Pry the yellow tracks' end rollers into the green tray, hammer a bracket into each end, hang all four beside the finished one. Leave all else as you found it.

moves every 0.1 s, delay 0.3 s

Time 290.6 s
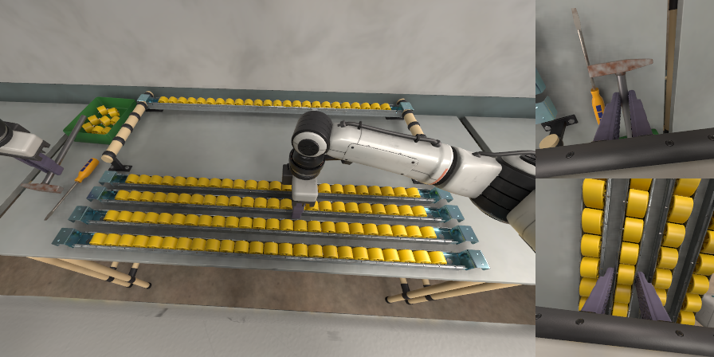C554 R518627319500600500494500400040e588560291 L346617343480595523402479505015e366546254 E503554

hold
hold
hold
R500499500 L500499499
R500484500 L500500488498499500500
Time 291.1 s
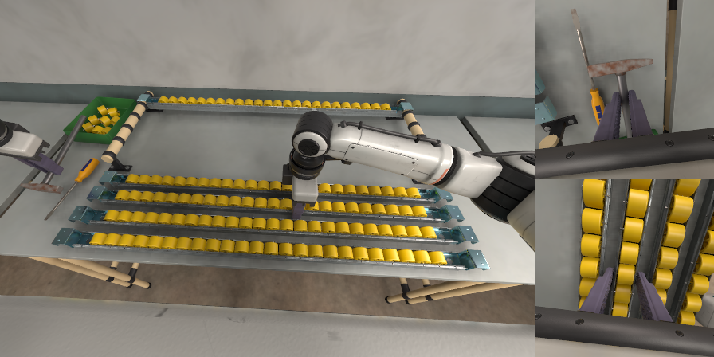C554 R518627319500600500494500400047e588560291 L346617343480595523402479505015e366546254 E503554

R500467498 L499501473495499500500
R500470480 L499502464493499501500
R499486459 L499502464493499501500
R499504461 L500501476495499500500
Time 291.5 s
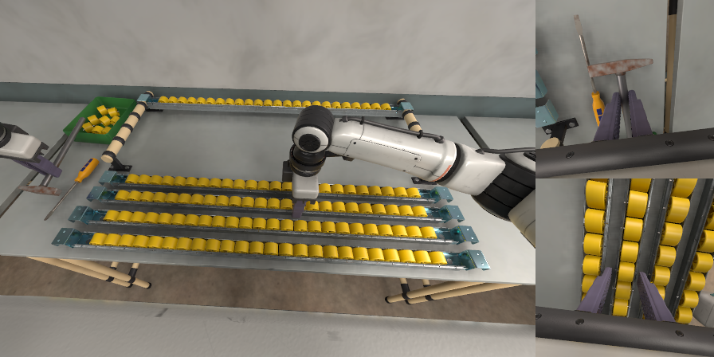C554 R518620319500600500494500400047e588557292 L346617338480596519402479505015e365544250 E503554

R499516477 L500499491
R499524491499499500500 L501500499
R500526497
R501518499
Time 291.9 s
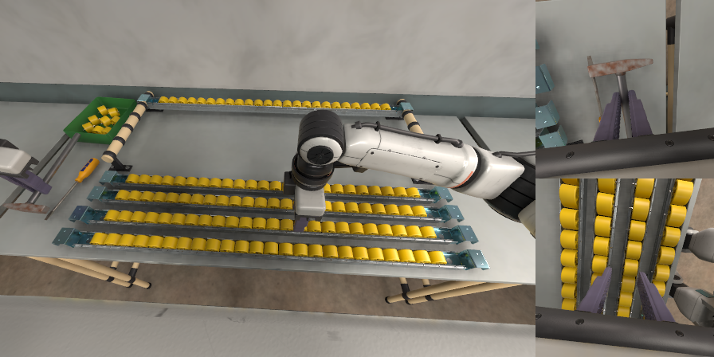C554 R518619305500600501494501400047e591560290 L345618328479597512402478505015e363540246 E503554

hold
R500501500
hold
R500500499500500500460
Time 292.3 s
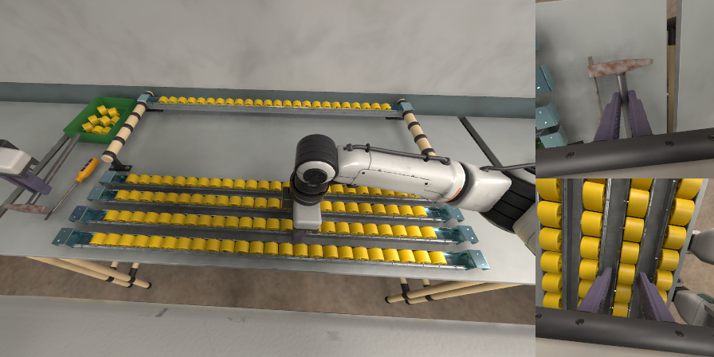C554 R518627304500600500495500400047e591563289 L345618328479597512402478505015e363540246 E503554

R500500499500500500460 L500498500500500502500
R500500500500500500460 L500499500500500503500
R500500500500500500490 L500499500500500503500
R500500500500500500490 L500499500
R500500500500500500490
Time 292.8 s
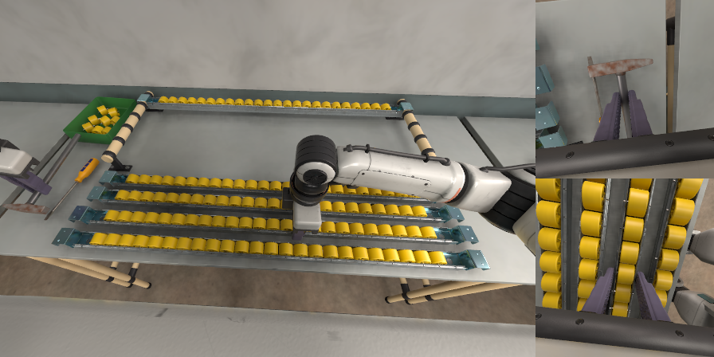C554 R518627304500600500495500400039e591563289 L345618328477597512403476505015e363540246 E503554

L503499500
L536504498
L573510496
L531504497
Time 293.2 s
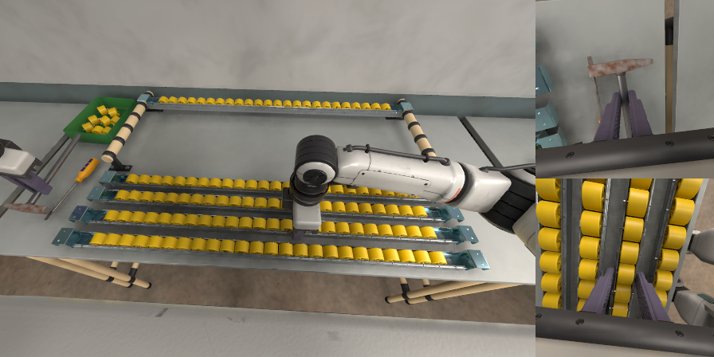C554 R518627304500600500495500400040e591563289 L346618328476596512403475505015e363540246 E503554

L456493502
L474495501
L546505497
L528502499
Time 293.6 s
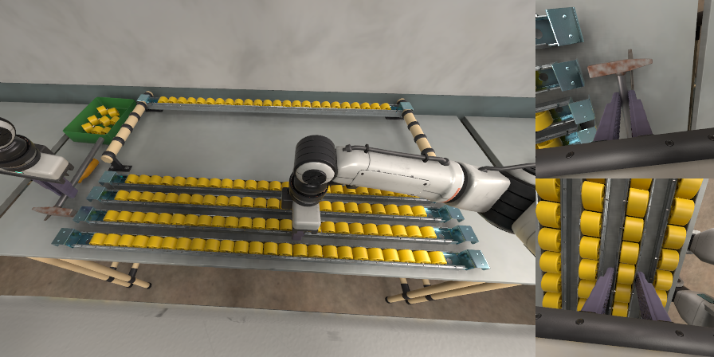C554 R517627304500600500495500400040e591563289 L353620328476596512403475505015e363541246 E503554

L451491503
L433490502
L468494500
hold
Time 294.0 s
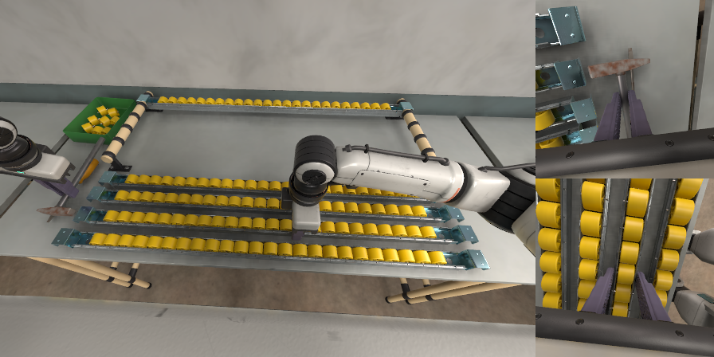C554 R517627304500600500495500400040e590563289 L353620328475596512403475505014e363541246 E503554

hold
R501500500500500500510
R501500500500500500507 L500499500
hold
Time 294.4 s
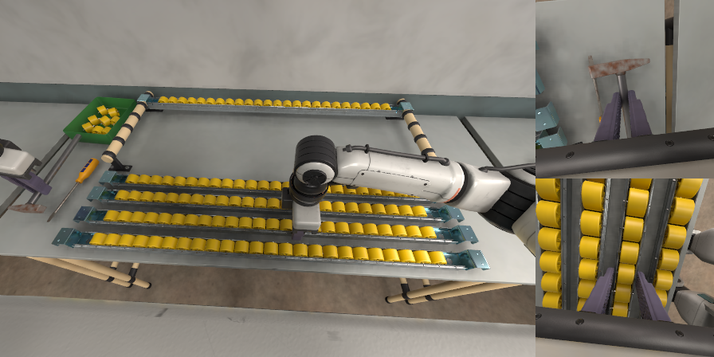C554 R518627304500600500495500400040e591563289 L345618328476596512403475505014e363540246 E503554

hold
R500499500 L500499499
R499484500 L499499488
R499467498 L498499473
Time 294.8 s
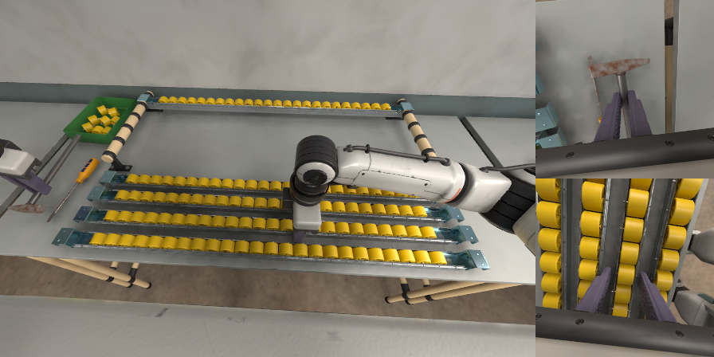C554 R518627304500600500495500400050e591563289 L345618328476596512403475505014e363540246 E503554

R499469480 L497499465
R498486458e502498500 L497498465
R499504460 L498498476
R499516476 L500499490
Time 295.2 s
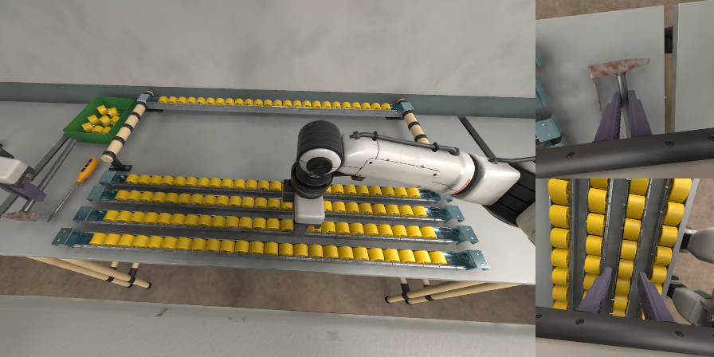C554 R517617301500600500495500400047e591560290 L344619319475596513403475505014e361531238 E503554

R500524490
R500526496
R501518499 L500498500500499500500
hold
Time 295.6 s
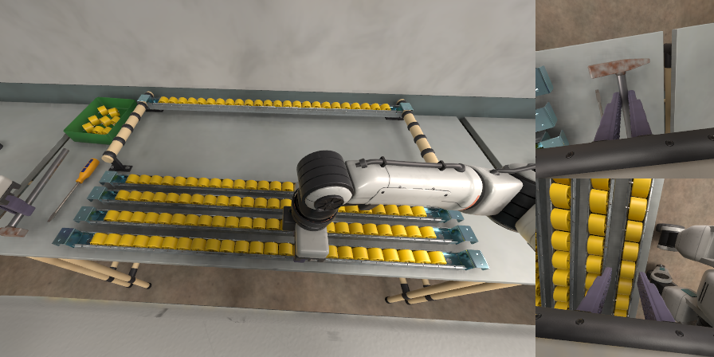C554 R517622289500600500495500400047e591563288 L344619312476596512403475505014e361524235 E503554

L500499500
R500500500
hold
L499499500500500504500
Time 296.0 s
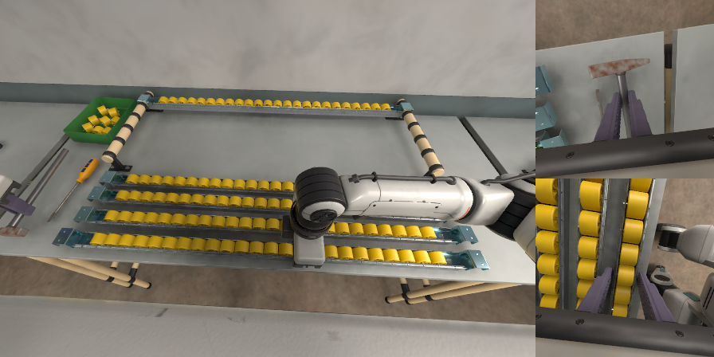C554 R517627289500600500495500400047e592565287 L344619312476596512403475504014e361525235 E503554

L499499500501499510500
L500499500501499513500
L500499500501499513500
L499498500500499513500
L499498501500499512500
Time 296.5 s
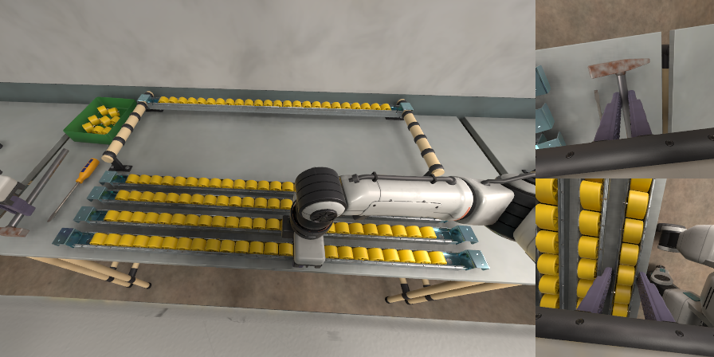C554 R517627289500600500495500400047e592565287 L344619312466593512406466503014e361526236 E503554

L500498501501499508500
hold
L500499499
hold
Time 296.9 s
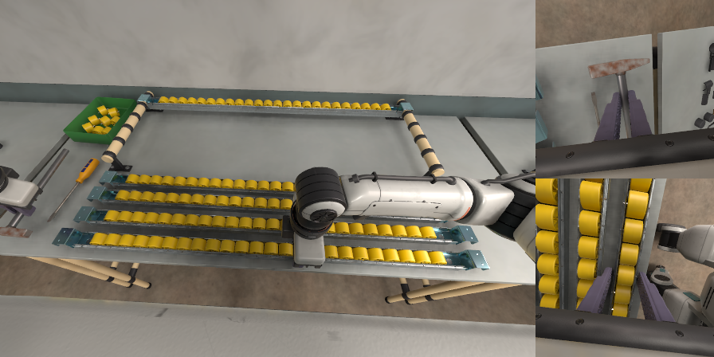C554 R517627289500600500495500400047e592565287 L343618313450586512414449501014e361530238 E503554

R500500500500500500460
R500500500500500500460 L500499500500500501500
R500500500500500500460
L501499500500500501500
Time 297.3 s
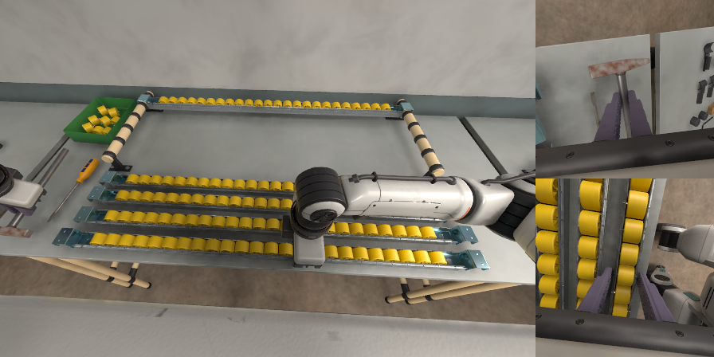C554 R517627289500600500495500400047e592565287 L343618313449585513414449501014e361530238 E503554

R500500500500500500490
R500500500500500500490
R500500500500500500490 L503499499
L537505498
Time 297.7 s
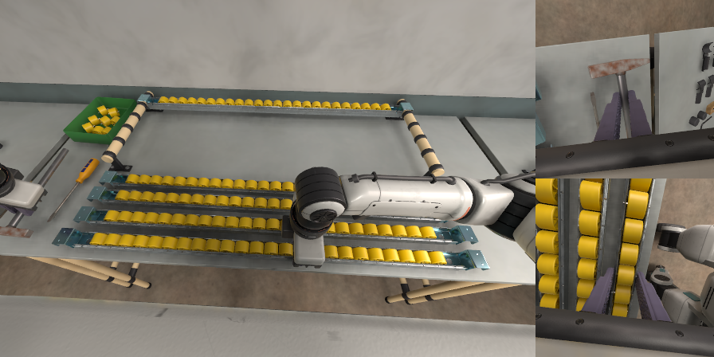C554 R517627289500600500495500400039e592565287 L343618313448584513415447501014e361530238 E503554

L574510496
L532503499
L456492503
L474496500
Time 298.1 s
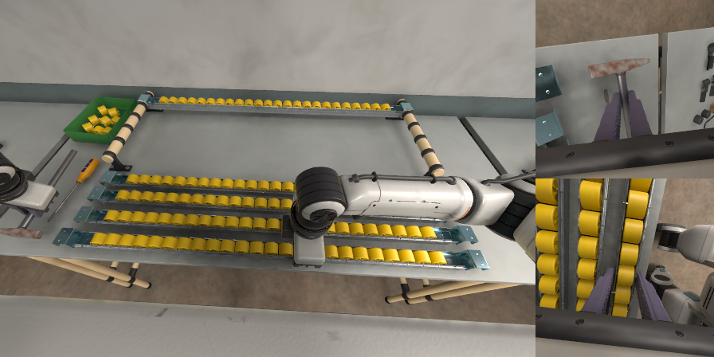C554 R517627289500600500495500400040e592565287 L359621312448584513415447501014e362537241 E503554

L546505497
L528502499
L451491504
L433490502
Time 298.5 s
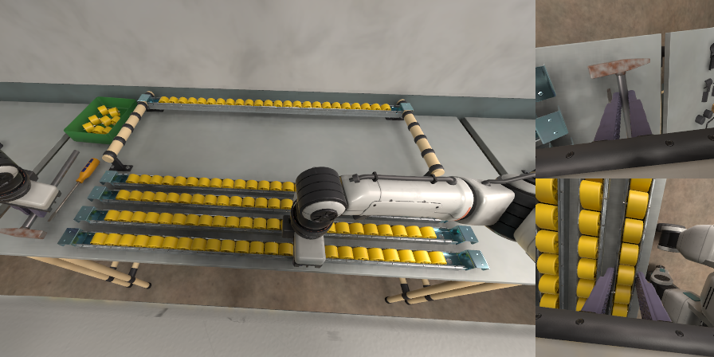C554 R517627289500600500495500400040e592565287 L360621312448585513415448501014e362537241 E503554

L468493501
hold
hold
R500500500500500500510
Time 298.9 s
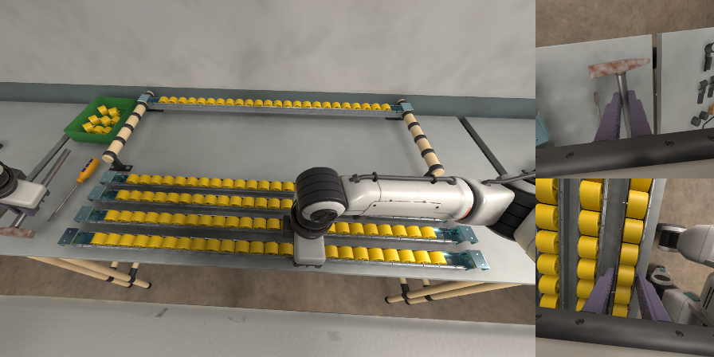C554 R517627289500600500495500400040e592565287 L344619312449585512415448501014e361530238 E503554

R500500500500500500507
L500499500
hold
R500499500 L501499500
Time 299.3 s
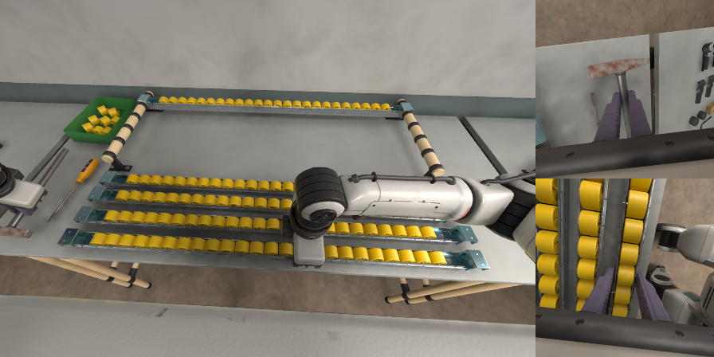C554 R517627289500600500495500400040e592565287 L343618313448584513415447501014e361530238 E503554

R500489500 L515496500501498494500
R500477500500500501500 L534492501502496487500
R500472501499503503500 L543488502502496484500
R500474503498508504500 L545489502501496483500
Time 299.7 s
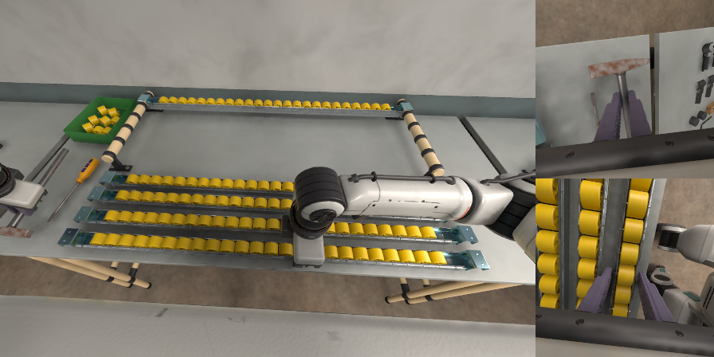C554 R517625289500600500495500400047e592565288 L346618312451586512413451500014e361529238 E503554

R500478505497512506500 L545488503501495483500
R499481507496515508500 L546488502501495483500
R498482508495518510500 L546488502501495483500
R498483509494519510500 L545488502500495483500
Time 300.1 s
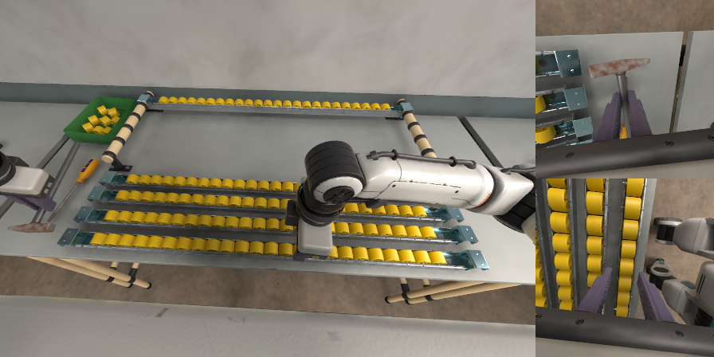C554 R517614290494600498484497401047e595561288 L365613314473595512404474492014e361527237 E503554

R498483509494519510500 L545488502500495482500
R498483508493519510500 L545488502500495482500
R498483508492518510500 L545487502499495483500
R498482509491518510500 L545487502498495483500
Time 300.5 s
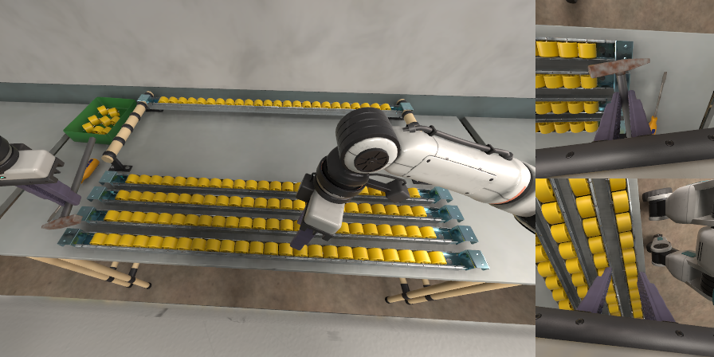C554 R516606294478597494459485410047e602560283 L385609314498599511401499484014e361528237 E503554

R498482509491518510500 L544486503498495483500
R498482509490517509500 L545486502498495483500
R499482508489517509500 L545486501497495483500
R498482509488517509500 L545486502497495482500
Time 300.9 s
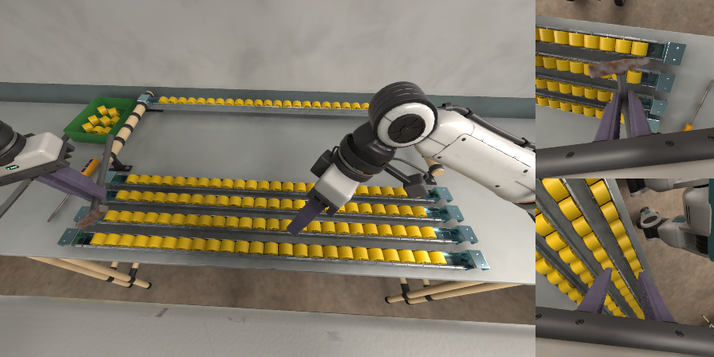C554 R515599298461592490440466427047e607560279 L404603315522597510406524476014e361531239 E503554

R499482509488516509500 L544485502496496482500
R498482509487516508500 L544485502496496483500
R499482509486516508500 L544485502496496483500e502509510
R499481509486515509500 L544484502495496483500e502507510
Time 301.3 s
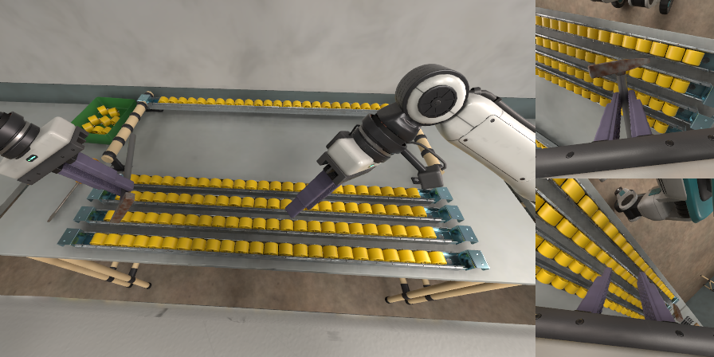C554 R514591302446583486430447452047e611561275 L424597316546589508417546468014e362536242 E503554

R499481508485514508500 L543483502495496483500e503511510
R499481509484513508500 L543484501495497483500
R499481509484513508500 L543485501494497483500
R499482509484513508500 L543484502494497483500
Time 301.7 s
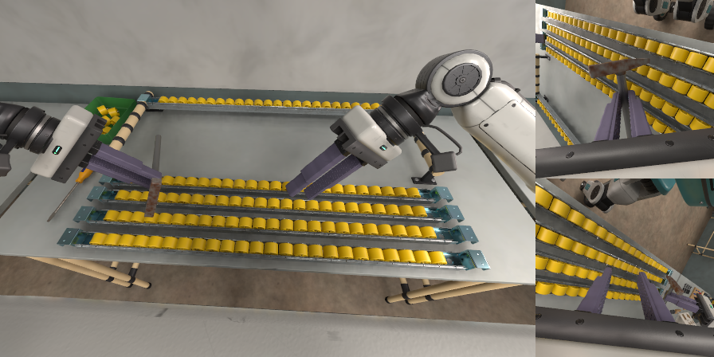C554 R514582306433572482430431482047e613561273 L443590317566575505433562459014e363540247 E503554

R499481509483512507500 L543483502493497483500
R499481509482511507500 L543483502493498483500
R499480509482510507500e502498499 L542483502493499484500
R499481508482510508500 L542483501493499484500
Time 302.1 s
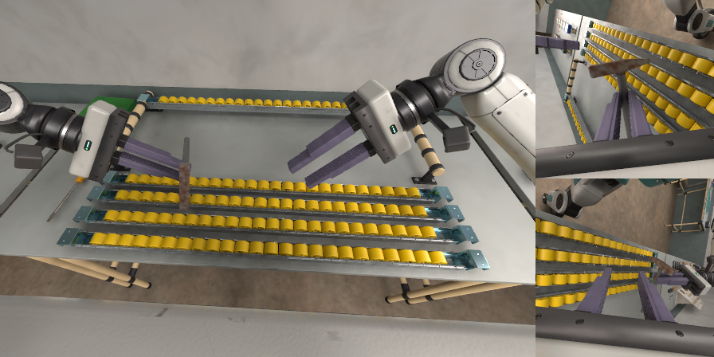C554 R513574310422559480438423513047e613561272 L462583318583556502452572450014e366548253 E503554

R500480509481509507500 L542483501493499483500
R500481509480509507500 L541483501493499483500
R499480509481508507500 L540482502493499484500
R499481508481507507500 L541483502492500484500e522525515
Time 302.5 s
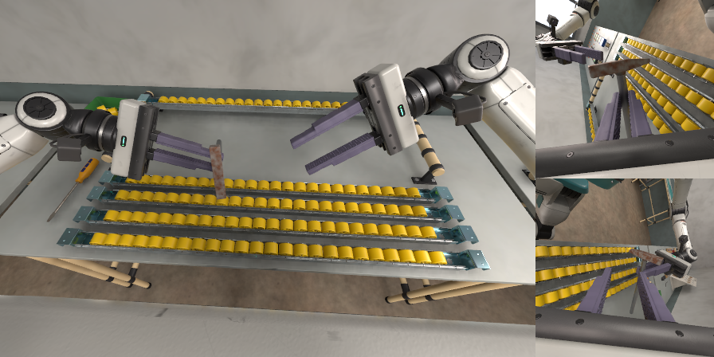C554 R513565314413544477450425544047e614561272 L480576319594534499471576441014e372559260 E503554

R489490503487505505500 L541483502492501484500e525526515
R477503497 L539483502493501484500e527527513
R473508493 L526488501495500489500
R476508494500500500500
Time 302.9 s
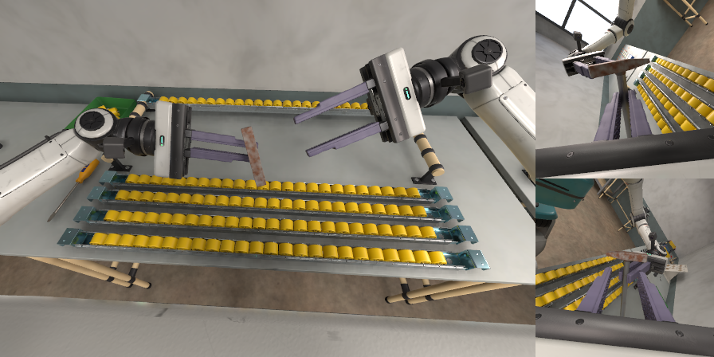C554 R511559317407530477463436567047e612562272 L498569320599510496490573433014e382571266 E503554

R485504496
hold
R500500500
hold
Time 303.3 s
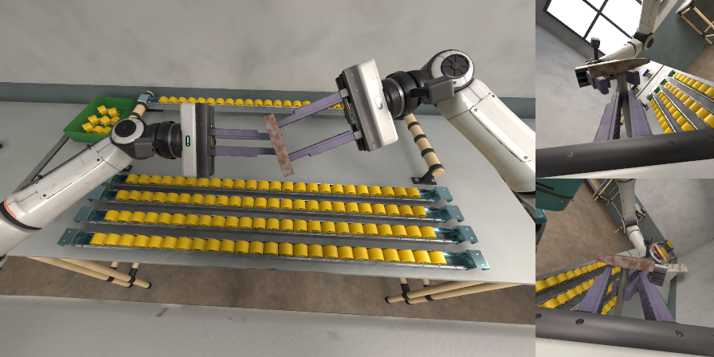C554 R501561314407530477463436567047e609565274 L505566320600501496496571429014e387575268 E503554

R500500500500500500460
R500500500500500500460
R500500500500500500460
hold
L500499500500500499500
R500500500500500500472
